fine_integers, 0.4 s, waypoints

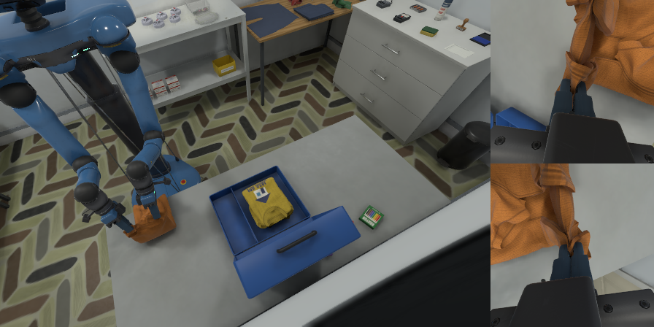R 640 -45 936, 43 17 -89, 90 3 44, 5. L 636 74 937, 45 -14 -88, -89 -3 -45, 7. Base. Camera 1141 332 1823, -53 18 -83, 43 90 -8
63973,-4497,93639,19605,20970,6394,523,63645,7397,93699,-20136,20111,-6284,688,0,0,0

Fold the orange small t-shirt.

64229,-4430,93710,19584,20958,6412,0,63828,7455,93674,-20138,20096,-6285,658,-234,-3,22
